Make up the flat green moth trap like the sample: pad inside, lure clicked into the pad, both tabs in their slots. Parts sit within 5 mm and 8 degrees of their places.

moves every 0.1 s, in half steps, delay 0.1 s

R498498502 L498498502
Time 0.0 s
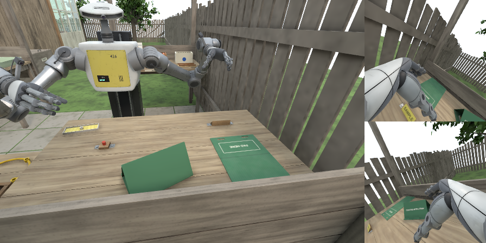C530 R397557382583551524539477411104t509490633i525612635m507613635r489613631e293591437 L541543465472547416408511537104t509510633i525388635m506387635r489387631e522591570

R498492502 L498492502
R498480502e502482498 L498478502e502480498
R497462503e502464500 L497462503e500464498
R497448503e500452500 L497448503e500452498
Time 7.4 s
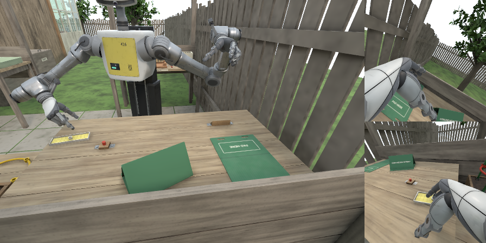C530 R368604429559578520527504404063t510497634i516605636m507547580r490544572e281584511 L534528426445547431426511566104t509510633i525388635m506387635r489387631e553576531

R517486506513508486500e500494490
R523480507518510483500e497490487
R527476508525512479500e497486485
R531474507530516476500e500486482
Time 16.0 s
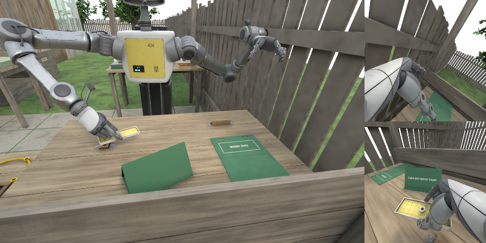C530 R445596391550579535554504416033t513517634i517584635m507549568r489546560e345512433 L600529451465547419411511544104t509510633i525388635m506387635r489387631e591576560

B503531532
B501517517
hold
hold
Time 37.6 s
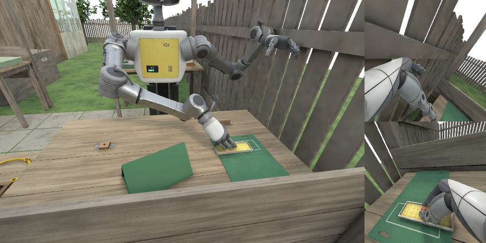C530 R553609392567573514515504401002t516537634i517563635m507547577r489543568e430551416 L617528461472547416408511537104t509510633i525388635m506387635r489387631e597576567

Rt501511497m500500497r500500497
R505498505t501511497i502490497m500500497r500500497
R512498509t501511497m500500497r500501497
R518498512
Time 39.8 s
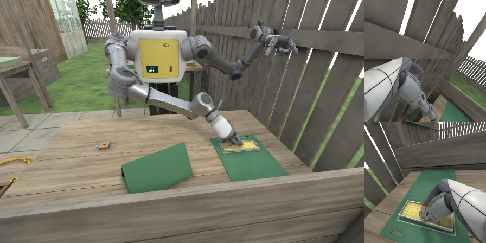C530 R562609397567573513514505401003t516538634i517564635m507549568r489546561e438551419 L617528461472547416408511537073t509510633i516389635m507453581r490457575e598576567

Rt500506498i501494498 L495504497500502498500t501495501i500503501m500500499
R498498502500500502500t500501500i500499500 L491518486505506497500t501492501i500506501
Rt500499500i500501500 L484540468511514496500t502490500i500509500
R500498502500500502500 L478564448516522493500t502490500i500510500
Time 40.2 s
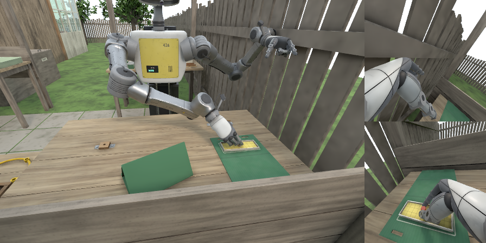C530 R562609397567573513514505401005t516536634i517565635m507549568r489546561e438551419 L615533458469550419410511542061t510502634i517396636m507453580r490456571e598576566

Rt500499500i500501500 L474584433520526492500t502490499i500509499
R498498502500500502500i500501500 L469594424523530491500t502490496i500510496
R498498502500500502500t499496500i499504500 L466598421525532489500t502490493i499510493
R498496502500500502500t499492500i500508500m500501503r500499504 L466600421525532489500t503490490i500510490
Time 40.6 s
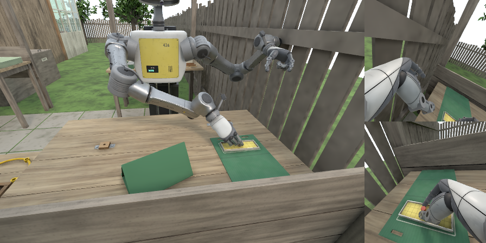C530 R562610397566574513514505401006t516535634i517566635m507549568r489546561e439550419 L610549446458562433419509558044t512491632i517408633m507453580r490456571e601577559

R498490502500500502500i499507500m500499507r500499506 L464600419525532489500t502490492i500510492
R498476502m500499505r500499507 L464602419525532489500t501494498i501502500e531494431
R484464499496502501500m499498507r500499506 L464602419525532489500t500489499i501510499m500500497r500500498e531492423
R453464490487504501500m499499505r500499505 L464602419525532487500t499503501i500500498m500500499r499500500e529494412
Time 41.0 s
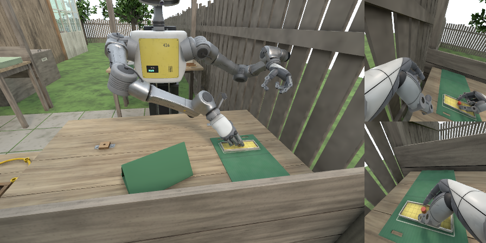C530 R562607397565575513514505401017t515528634i516573635m507548574r489545567e438547418 L603571430451575456435502576029t515480624i517417627m507453580r490456571e607575546

R422474481479508502500m499500505e441486479 L462600418525532487500t500502498i500501496m500500501r500500501e525494403
R401490476475510503500e426500482 L462600418525532489500t500503498i500498498m500500502e519500394
R399502476475508503500m500500502e425512488 L464596419523530489500t501498498i500501500e512504390
R410516479477508501500e429536497 L469588428521526490500t500496500i501506499m500500499r500500499e502510396
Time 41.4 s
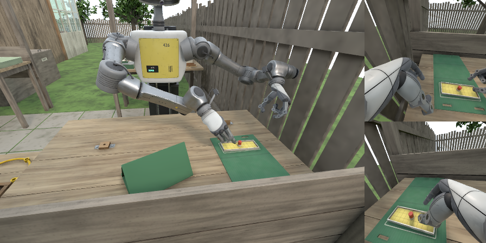C530 R546603392564577498508490401017t515527634i516574635m506547579r489544571e424546414 L595593414449584482455492589028t515480622i517420623m507453580r490456572e611575526

R430520483481506502500e441554506 L474572441516522491500t501485497i502517495m500500497r500500497e495510409
R455520490487504501500e461546508 L482550459512516492500t500499500i500499500m500499500r499500500e494510433
R472514496492502500500 L489528477507510495500m500500501r500500501
R485506501 L494512490
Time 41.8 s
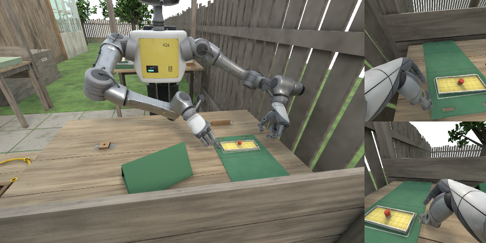C530 R533607388563576486505478403017t515527634i516574635m507547580r489544571e415554415 L591607403453588500468483593020t516475622i517424623m507453580r489457571e610577512

R494502501
hold
hold
R498498502
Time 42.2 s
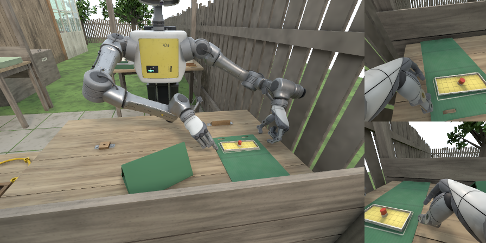C530 R532607388563576486505478403017t515527634i516574635m507547580r489544571e414554415 L591608402453588500468483593025t515478622i517421623m507453580r489456571e610577511

L498498502
hold
hold
L497496503
hold
L497496503
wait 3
Rt501506500i500505501m500500504r500500501
Rt504526497i500531499m499506526r500499514
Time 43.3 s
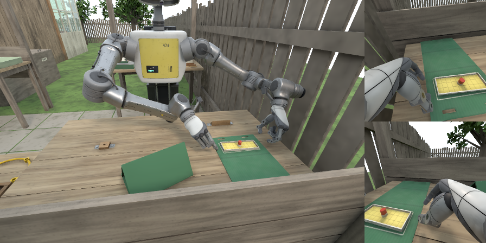C530 R532607388563576486505478403016t515528634i516575636m507546581r489544571e414554415 L590608403453588500468483593025t515478622i517421623m507453580r489456571e610577512

Rt510552487i506562485m497546554r497519546
Rt514567470i509568473m493602537r493571555
Rt512554468i510549472m498607507r492604525
Rt506528480i508522482m503571481r495590492
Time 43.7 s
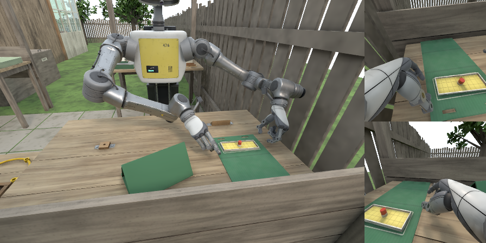C530 R532607388563576486505478403032t528593612i524647614m501636631r483606631e414554415 L590608403453588500468483593025t515478622i517421623m507453580r489456571e610577511

Rt502508493i504504496m504526482
Rt500501499i500492507m502505495r500516488
Rt499492500i492464525m499467518r500489508
Rt496475496i490428529m500411511r503434518
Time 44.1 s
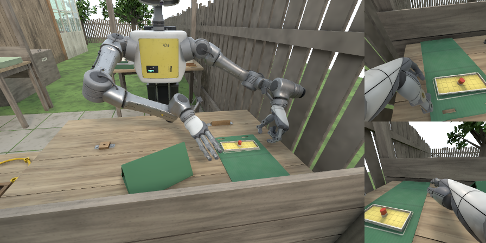C530 R532607388563576486505478403036t530602604i527647613m505660615r481653609e414554415 L590608403453588500468483593025t515478622i517421623m507453580r489456571e610577511

Rt494454487i493419519m502395476r507397488
Rt494456485i498437504m503423451r507411452
Rt497473484i502459496m503471455r505456445
Rt499490492i501483497m501494480
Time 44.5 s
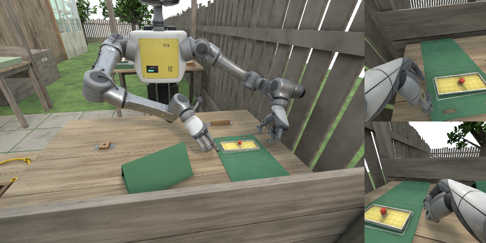C530 R532607388563576486505478403000t523556593i518564638m506549594r489545590e414554415 L590608403453588500468483593025t515478622i517421623m507453580r489456571e610577511

Rt500496496m500499492
Rt500498497i500497499r500501497
R499510504t500498498 L500510502500500498500
R501526504500502500500t500498499 L504524501
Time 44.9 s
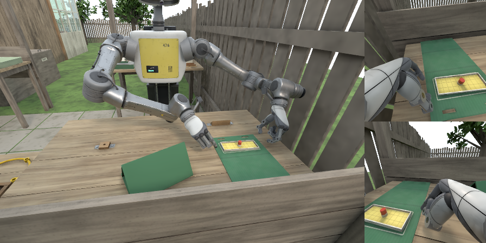C530 R532607388563576486505478403000t523549587i518553635m507547581r489543572e414555415 L591608403453588500468483593025t515478622i517421623m507453580r489456571e610577512

R501532504e512524509 L504532501
R499530504e511516506 L504530501
R499520504e507514506 L500522502
R498516502 L500516502
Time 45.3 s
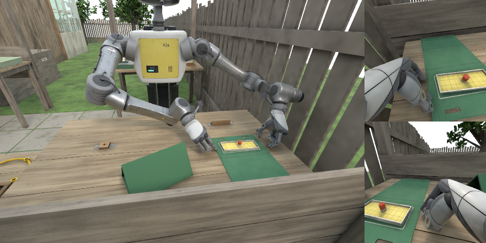C530 R533614388563577485504478403000t522548587i519552635m507547580r489544571e416559417 L592615403453588500468483593025t515478622i517421623m507453580r489456571e609580512

R503508503 L494508501
R507506504 L487504501
R509506504500498500500 L485502503i499499501
R507506504500496500500 L490502508502496500500
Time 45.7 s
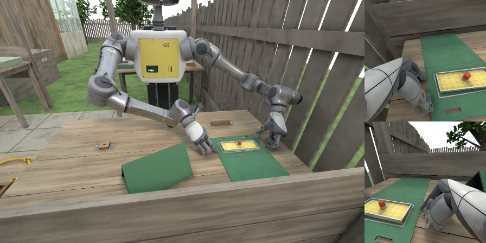C530 R534615389563576485504477403000t522548587i519552634m507547580r489544571e416560417 L590616403454589500468483593024t515478622i517422622m507453580r489456571e608580512

R503506503500490500500 L491502521502490500500i499499502
R505506503500484500500 L489504532500486500500
R505506503502480500500 L484504544500482500500e498506547
R505506503502476500500 L483504552502478500500e497506553
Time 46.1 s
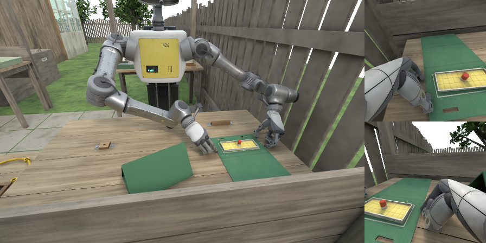C530 R534615389564576490513477404000t522548587i519552634m507547580r489544571e414559417 L589615407454589495459484590026t515478622i516419623m507453580r489456571e609580519

R507506504502472500500 L480506557504474501500i500502501e494504554
R509506504500470500500 L477506558504472501500
R509506506500472500500 L476506556502474502500i500503501
R511506506500472500500e498494498 L476506554502474502500
